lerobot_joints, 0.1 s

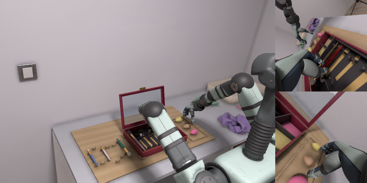R joints 145 -10 -14 107 -10 -3 13, 567 -242 929, -1 0 -100, 98 -18 0, 72, tips 13 -3 105, 18 81 105, 3 81 105, -10 83 102. L joints 123 5 29 75 -11 -38 -73, 569 -10 909, 11 0 -99, -2 100 0, 3, tips 13 -29 105, 13 -50 105, 5 -38 54, -8 -35 47. Torso joints 652. Base. Camera -226 695 1670, 74 -51 -45, -53 -84 8
{"right_j1.pos": 145.0, "right_j2.pos": -9.8, "right_j3.pos": -14.1, "right_j4.pos": 106.8, "right_j5.pos": -10.3, "right_j6.pos": -2.7, "right_j7.pos": 13.3, "right_grip.pos": 89, "right_thumb_x.pos": 12.5, "right_thumb_y.pos": -3.2, "right_thumb_z.pos": 104.5, "right_index_x.pos": 17.7, "right_index_y.pos": 81.3, "right_index_z.pos": 105.1, "right_middle_x.pos": 3.4, "right_middle_y.pos": 81.4, "right_middle_z.pos": 105.2, "right_ring_x.pos": -10.4, "right_ring_y.pos": 82.6, "right_ring_z.pos": 102.2, "left_j1.pos": 122.7, "left_j2.pos": 4.6, "left_j3.pos": 28.6, "left_j4.pos": 74.9, "left_j5.pos": -11.3, "left_j6.pos": -37.6, "left_j7.pos": -73.2, "left_grip.pos": 3, "left_thumb_x.pos": 12.8, "left_thumb_y.pos": -28.8, "left_thumb_z.pos": 104.7, "left_index_x.pos": 13.5, "left_index_y.pos": -50.4, "left_index_z.pos": 105.4, "left_middle_x.pos": 5.3, "left_middle_y.pos": -37.7, "left_middle_z.pos": 53.8, "left_ring_x.pos": -8.3, "left_ring_y.pos": -35.5, "left_ring_z.pos": 47.4, "t1.pos": 652.2, "forward.pos": 0.0, "left.pos": 0.0, "turn_left.pos": 0.0}

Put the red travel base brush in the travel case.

{"right_j1.pos": 145.0, "right_j2.pos": -9.8, "right_j3.pos": -14.1, "right_j4.pos": 106.8, "right_j5.pos": -10.3, "right_j6.pos": -2.7, "right_j7.pos": 13.3, "right_grip.pos": 90, "right_thumb_x.pos": 12.6, "right_thumb_y.pos": -3.5, "right_thumb_z.pos": 104.5, "right_index_x.pos": 17.6, "right_index_y.pos": 82.2, "right_index_z.pos": 104.8, "right_middle_x.pos": 3.4, "right_middle_y.pos": 81.5, "right_middle_z.pos": 105.2, "right_ring_x.pos": -10.5, "right_ring_y.pos": 82.2, "right_ring_z.pos": 102.3, "left_j1.pos": 121.5, "left_j2.pos": 4.1, "left_j3.pos": 28.6, "left_j4.pos": 73.4, "left_j5.pos": -11.9, "left_j6.pos": -38.6, "left_j7.pos": -74.1, "left_grip.pos": 1, "left_thumb_x.pos": 13.7, "left_thumb_y.pos": -36.8, "left_thumb_z.pos": 102.5, "left_index_x.pos": 14.5, "left_index_y.pos": -42.9, "left_index_z.pos": 103.2, "left_middle_x.pos": 5.3, "left_middle_y.pos": -37.8, "left_middle_z.pos": 54.0, "left_ring_x.pos": -8.2, "left_ring_y.pos": -34.8, "left_ring_z.pos": 47.6, "t1.pos": 652.2, "forward.pos": 0.1, "left.pos": -0.1, "turn_left.pos": 0.0}
